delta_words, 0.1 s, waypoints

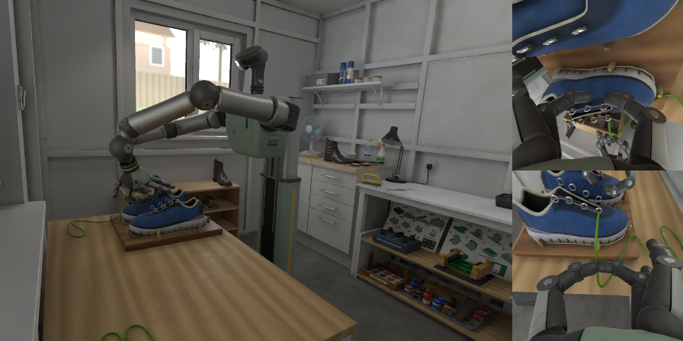R -500 330 1265, 47 58 -66, -79 -6 -61, 0, tips 0 -9 130, 23 77 145, 0 5 132, -23 77 145. L -393 329 1110, 24 89 38, -92 34 -22, 14, tips 0 17 129, 23 -103 129, 0 -15 131, -23 -102 129. Base. Camera 1216, 1 17 99, 100 -5 0

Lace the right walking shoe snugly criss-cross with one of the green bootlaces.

R right 7 down 19 near 19 tipnear 8 ccw 2 tipright 5t500510493i500501500m500484488r500500500 L right 0 tipaway 0t500500500i500500500m500500499r500500499 B500500500
